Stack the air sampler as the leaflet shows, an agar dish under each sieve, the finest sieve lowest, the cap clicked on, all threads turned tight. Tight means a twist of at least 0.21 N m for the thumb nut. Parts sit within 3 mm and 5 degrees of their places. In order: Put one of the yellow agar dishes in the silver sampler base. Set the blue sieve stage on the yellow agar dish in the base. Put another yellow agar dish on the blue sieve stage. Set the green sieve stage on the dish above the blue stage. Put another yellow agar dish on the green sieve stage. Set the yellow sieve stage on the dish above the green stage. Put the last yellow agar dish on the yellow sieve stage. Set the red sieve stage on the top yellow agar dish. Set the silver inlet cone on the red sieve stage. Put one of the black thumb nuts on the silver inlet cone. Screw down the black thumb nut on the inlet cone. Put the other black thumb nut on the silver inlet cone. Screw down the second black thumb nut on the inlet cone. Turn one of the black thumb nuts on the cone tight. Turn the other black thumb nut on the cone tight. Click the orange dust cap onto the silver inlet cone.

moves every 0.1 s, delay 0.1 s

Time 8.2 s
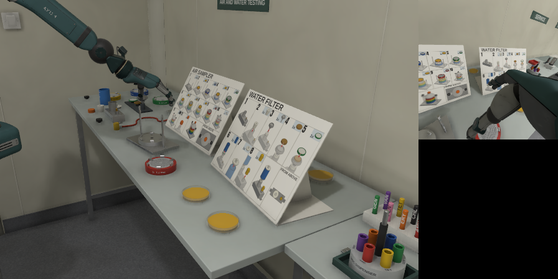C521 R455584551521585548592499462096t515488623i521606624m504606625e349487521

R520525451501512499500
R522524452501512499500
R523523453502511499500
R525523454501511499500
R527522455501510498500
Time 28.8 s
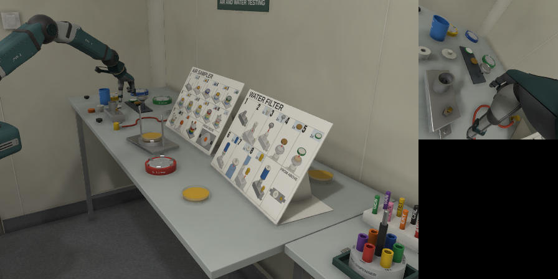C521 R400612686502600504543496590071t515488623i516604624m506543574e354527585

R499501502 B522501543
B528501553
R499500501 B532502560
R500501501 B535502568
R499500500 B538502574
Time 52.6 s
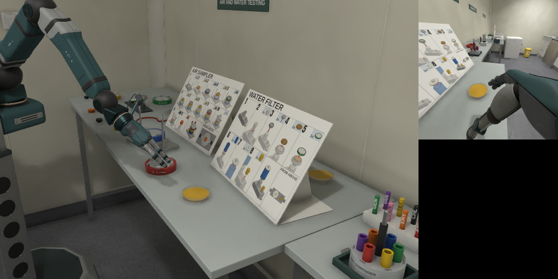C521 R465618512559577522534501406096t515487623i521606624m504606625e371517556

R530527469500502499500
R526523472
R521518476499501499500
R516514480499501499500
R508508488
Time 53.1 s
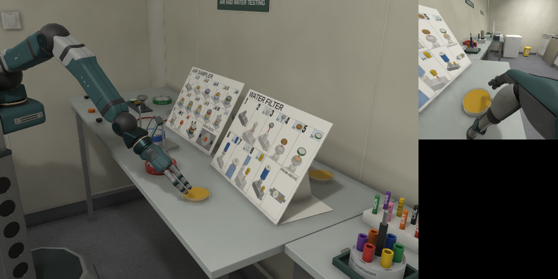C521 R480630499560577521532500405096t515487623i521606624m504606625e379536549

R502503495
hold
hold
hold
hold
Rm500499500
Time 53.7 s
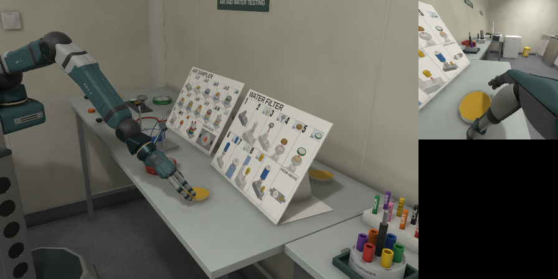C521 R481632496561577520532500405096t515487623i521606624m504606625e380538548

Ri498500500m500485500
Ri496500500m500459488
Ri495500500m501445465
Rm502457453
Rm502480464
hold
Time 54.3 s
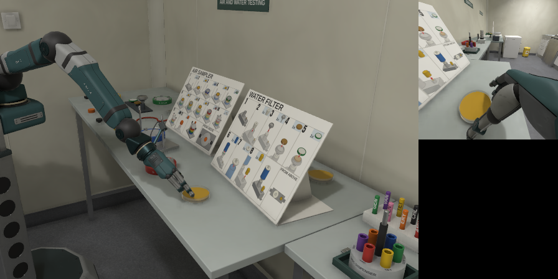C521 R481632496561577520532500405073t515488623i516604624m505546585e380538548

Rm500499494
Rm500500498
R505500501
R515501502500499500500
R519504503500498500500
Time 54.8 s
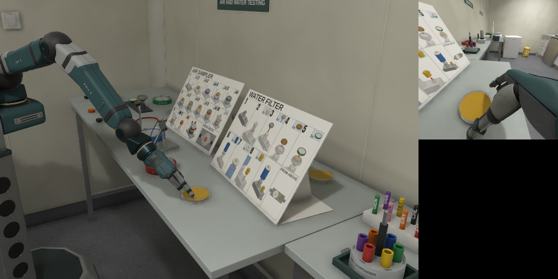C521 R483632497561577520532500405071t515487623i516604624m506544574e381540548

R514509503
R508511502
R503512500
R500510500
hold
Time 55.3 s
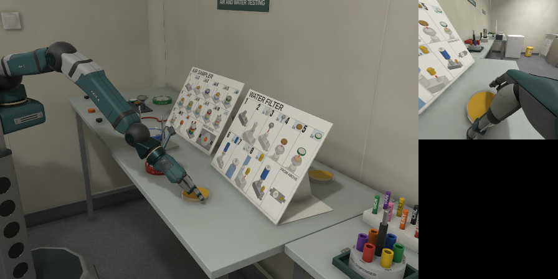C521 R488637497560577521534500406071t515487623i516604624m506544574e383547548

R499501500
hold
Rt500505501i499494501
hold
Rt500507501i500495500
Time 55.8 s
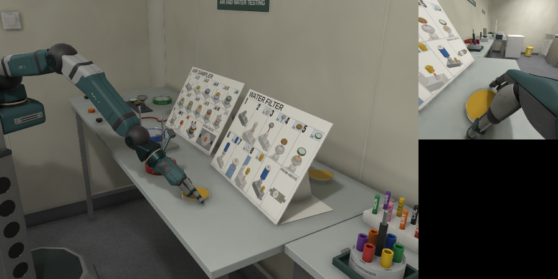C521 R488637497560577521534500406066t515490624i515599626m506544574e383547548

Rt500507501i500501499
Rt500506500
Rt500503501i500505499
Rt500506501i500499500m500500498
Rt500509502i500494501m500500497
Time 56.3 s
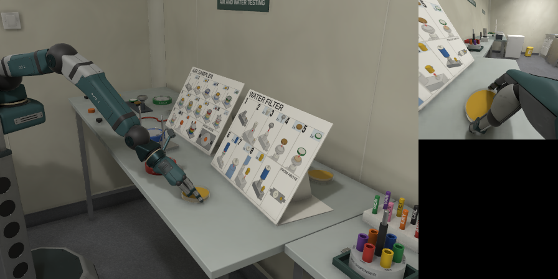C521 R488637497560577521534500406059t515496624i515597626m506544574e383547548

Rt500510501m500500497
Rt500510501i500493501m500500497
Rm500500497
Rm500500497
Ri500491502m500500497
R500494500m500500497
R500484500
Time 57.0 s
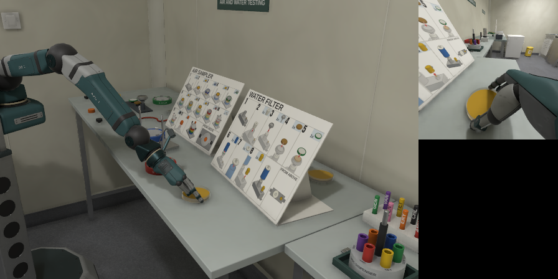C521 R488637497560577521534500406055t515500625i515596626m506544567e383546548

R496476507500499500500m500500497
R489472518
R481475529500498500500
R474483537500497501500i501492501m500501498
R470490541500496501500
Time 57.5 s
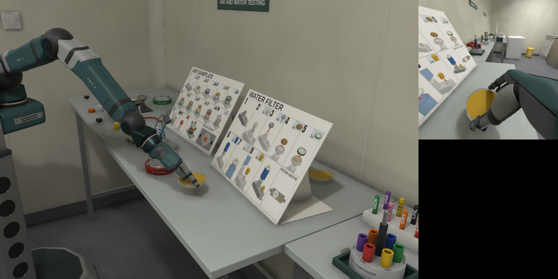C521 R482625506560577523536500407055t515499625i515596627m506544564e378529553

R469494543500496501500
R467496543500496500500
R466497543501496500500t501511501i500496501
R465498542501496501500
R464498541501496501500
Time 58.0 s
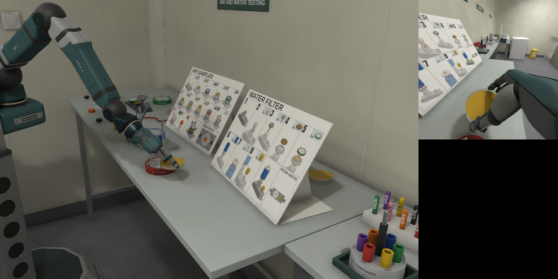C521 R465623527558577526542499409057t515498625i516594627m506545563e370513562

R464498541501496500500
R464498541500496500500i500492501
R465498541500495501500
R466497542500495501500
R468497544501494500500
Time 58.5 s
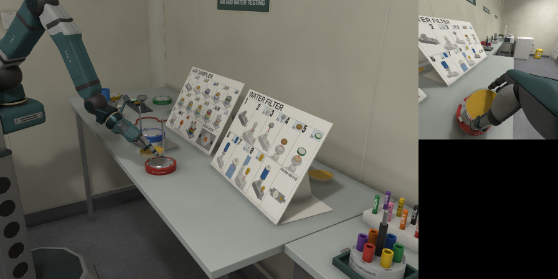C521 R445621548556577530548499412056t515500625i515596627m506545563e363503570

R471496546501493500500
R475495548500491500500
R480495551500490501500
R488495551501489501500
R496494549501489500500
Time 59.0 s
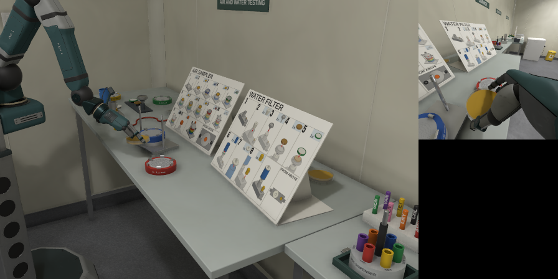C521 R431619572551577538561500420056t515500625i515596626m506545563e357497580

R501494544500490500500
R504495538500491500500
R506496530501493500500
R506497522501495500500
R504498516500496500500
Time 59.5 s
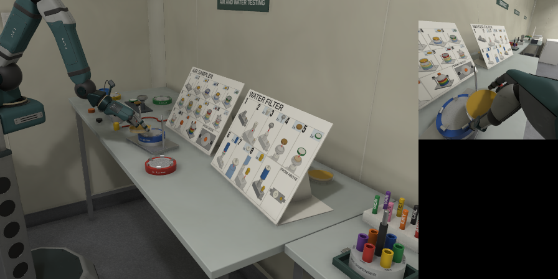C521 R432616591544577546572500431056t515500625i515596626m506545563e356495587

R503499511
R502499506
hold
R500499501500500500500
hold
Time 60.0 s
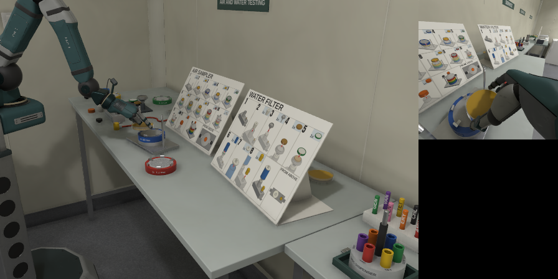C521 R433616595543577547574500433056t515500625i515596626m506545563e356495588

hold
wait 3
R508500510500498500500
R516502519500495500500
R517506521500495500500
R513510517500496500500
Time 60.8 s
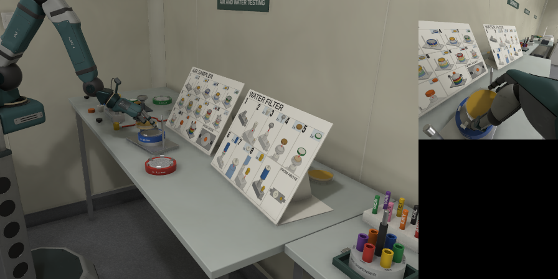C521 R438617601540577549577500437056t515500625i515596626m506545563e359497590

R507512510
R502514504
R500513501
R500511500t502509501i499492501
R500507500
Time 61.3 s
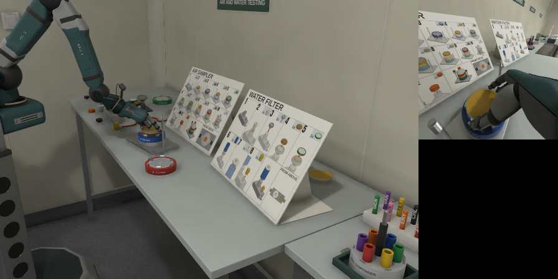C521 R440624603540577550579500438056t515500625i515596626m506545563e365502592

Rt501507501i500494501
Rt500502500i501498500
Rt499499500i501501500
Rt499497500i501503500
Rt499495500i500504499
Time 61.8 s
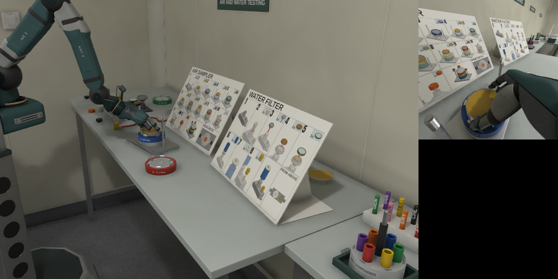C521 R440624603540577550579500438059t515498625i515598626m506545563e366503592

Rt500491498i500506498m500499505
Rm500499506
Rt500495499i500504499m500500506
Rm500500506
Rt500499500i500501500m500500505
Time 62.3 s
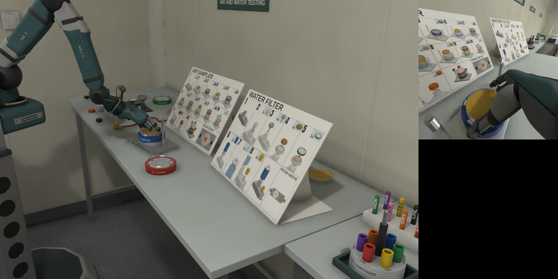C521 R440624603540577550579500438071t515488623i515605624m506544570e366503592

Rm500500504
Rm500500502
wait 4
R500483500
R500466500
R498454502497497501500
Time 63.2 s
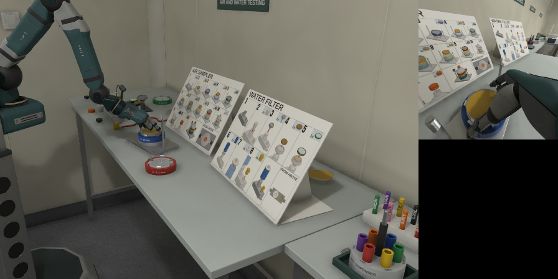C521 R440620603540577550579500438071t515488623i515605624m506544574e360498591

R496450506494494501500
R493450513493491502500
R487455521492489502500
R480468529492486502500
R475484536492484502500
